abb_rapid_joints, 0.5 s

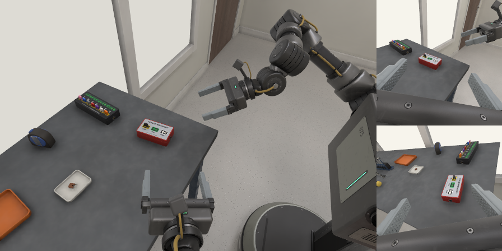R joints 114 17 -85 115 -71 -38 -15, 597 7 1034, 82 40 -41, 41 -91 -8, 110. L joints 68 59 -23 99 -66 25 -110, 574 302 1070, 45 -86 -23, -89 -42 -16, 110. Torso joints 530. Camera 477 545 1524, 20 -65 -73, -94 -35 5
T_ROB_R: MoveAbsJ [113.9,16.9,-85.3,114.9,-70.7,-37.7,-14.9], vmax, fine, tool0;
T_ROB_R: g_MoveTo 110.0;
T_ROB_L: MoveAbsJ [68.4,58.7,-22.6,99.0,-66.1,25.3,-110.4], vmax, fine, tool0;
T_ROB_L: g_MoveTo 110.0;
Set_torso [529.8];

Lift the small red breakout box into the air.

T_ROB_R: MoveAbsJ [113.2,-2.8,-102.3,84.3,-70.7,-32.3,-7.6], vmax, fine, tool0;
T_ROB_L: MoveAbsJ [75.1,53.7,-27.6,98.2,-70.1,18.3,-106.3], vmax, fine, tool0;
